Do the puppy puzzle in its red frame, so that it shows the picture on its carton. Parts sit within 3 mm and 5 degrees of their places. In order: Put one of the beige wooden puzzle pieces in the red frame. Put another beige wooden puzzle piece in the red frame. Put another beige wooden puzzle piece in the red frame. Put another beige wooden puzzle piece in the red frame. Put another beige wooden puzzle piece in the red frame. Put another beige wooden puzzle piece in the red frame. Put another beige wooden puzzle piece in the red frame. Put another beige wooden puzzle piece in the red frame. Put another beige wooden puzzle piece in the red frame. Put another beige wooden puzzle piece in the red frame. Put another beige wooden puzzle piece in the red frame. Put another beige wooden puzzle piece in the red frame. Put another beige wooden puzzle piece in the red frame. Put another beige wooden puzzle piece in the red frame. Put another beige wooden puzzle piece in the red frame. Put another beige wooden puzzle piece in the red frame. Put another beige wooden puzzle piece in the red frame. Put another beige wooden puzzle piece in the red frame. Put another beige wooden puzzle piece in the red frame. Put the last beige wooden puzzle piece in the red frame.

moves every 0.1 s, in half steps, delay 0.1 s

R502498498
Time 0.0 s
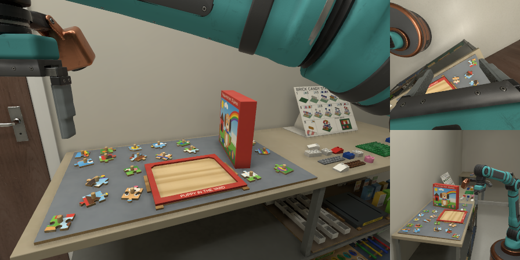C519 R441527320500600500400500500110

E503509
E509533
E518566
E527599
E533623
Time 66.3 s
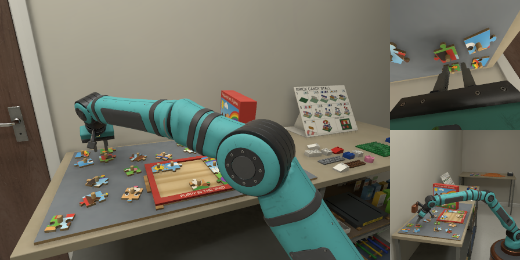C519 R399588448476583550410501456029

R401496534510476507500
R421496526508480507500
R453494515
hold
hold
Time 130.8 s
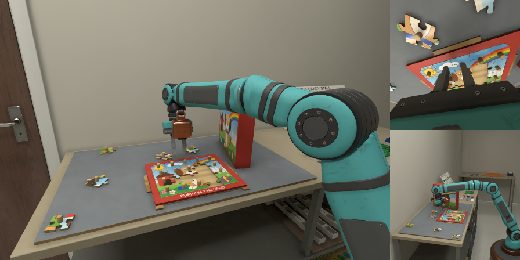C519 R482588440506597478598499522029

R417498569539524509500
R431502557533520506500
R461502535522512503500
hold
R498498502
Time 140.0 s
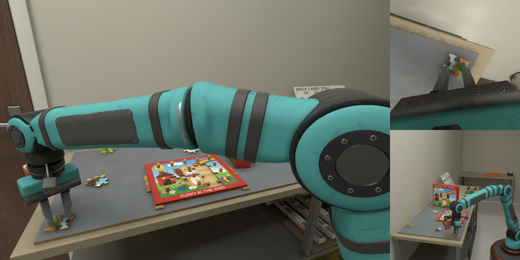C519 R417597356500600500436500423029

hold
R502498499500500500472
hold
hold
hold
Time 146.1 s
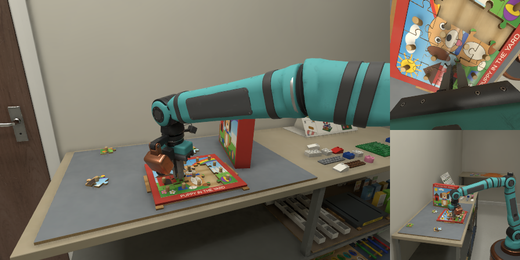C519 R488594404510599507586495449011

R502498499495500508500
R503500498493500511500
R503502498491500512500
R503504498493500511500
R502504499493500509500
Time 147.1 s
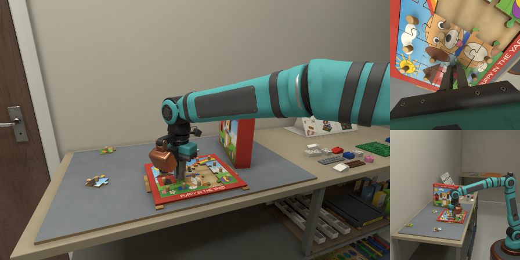C519 R488595404500600500586500449011

hold
hold
hold
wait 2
R501472497
R492454498
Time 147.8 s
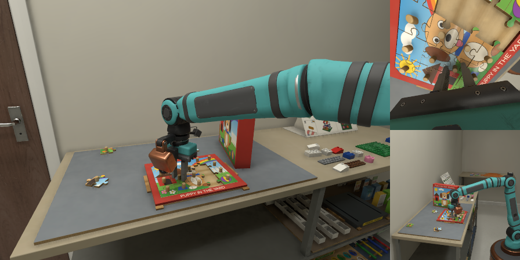C519 R488595404500600500586500449029

R459454497500498500500
R419474497500496500500
R386492496
R368498496500494500500
R363498494500494500500
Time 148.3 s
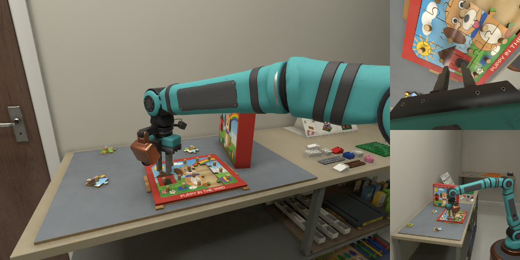C519 R469589404500600500587500451029

R359498494500494500500
R360498494501494502500
R361498495501494502500
R366498494501494502500
R373498493501494502500
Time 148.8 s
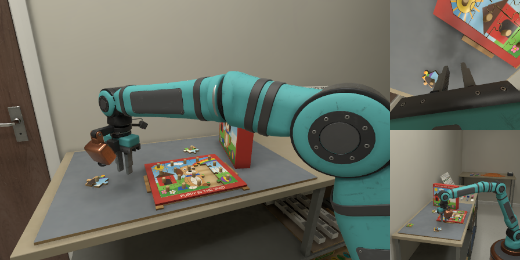C519 R437589403501600500589500455029

R391498497
R413498496499496503500
R450496497
R479496497
R499496498500500500500
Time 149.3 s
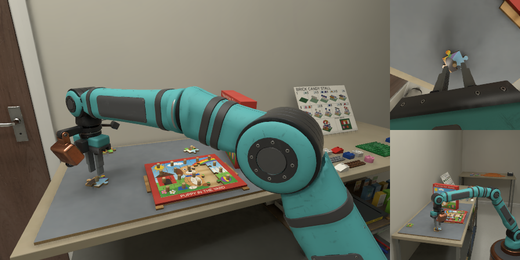C519 R419589402500600500591500458029

hold
R502498499
R501500497
R501520497
R503540496
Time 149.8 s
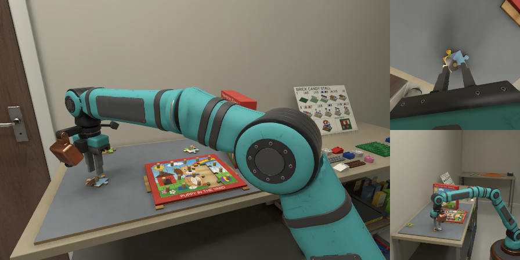C519 R419590402500600500591500457029

R504542498
R504526498
R504508498
hold
hold
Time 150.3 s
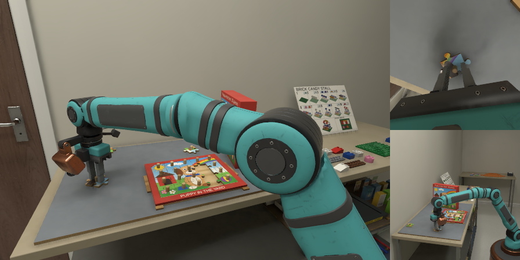C519 R419597402500600500591500457029

R501496497500500500472
hold
hold
hold
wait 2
R506474499
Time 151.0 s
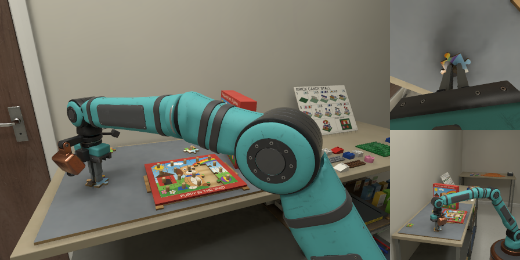C519 R419597402500600500591500457011

R514450502
R542436509501494502500
R569440516501488502500
R603458523500480500500
R624476530500476500500
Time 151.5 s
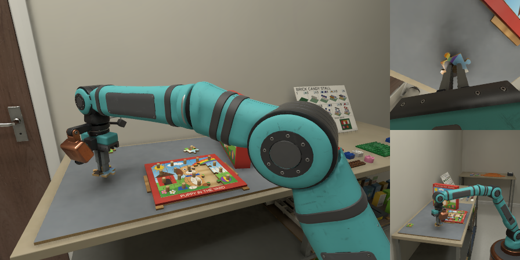C519 R430586405499600500593501464011

R635492533499474498500
R638496533502474499500
R637498532502474499500
R638496531502474500500
R637496533500474498500
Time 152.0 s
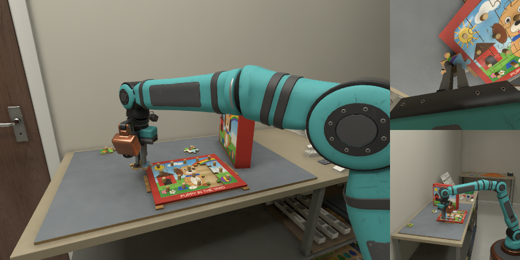C519 R461585413499600500599501484011

R637496532500474498500
R637498534500474498500
R637496532500476500500
R631496532500476500500
R622498529502478498500
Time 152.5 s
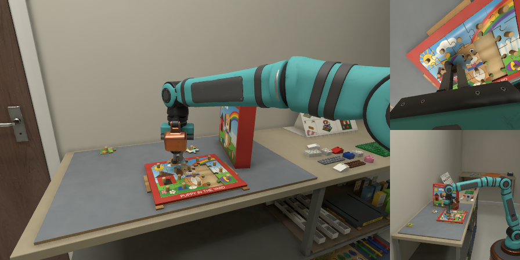C519 R492585421499600499600501504011

R601506524502482498500
R579516518502486498500
R547530511
R524540505500496500500
R508532499
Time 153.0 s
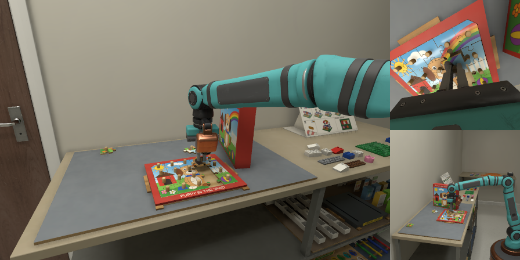C519 R508591425500600500599500514011

hold
R502500498
hold
hold
hold
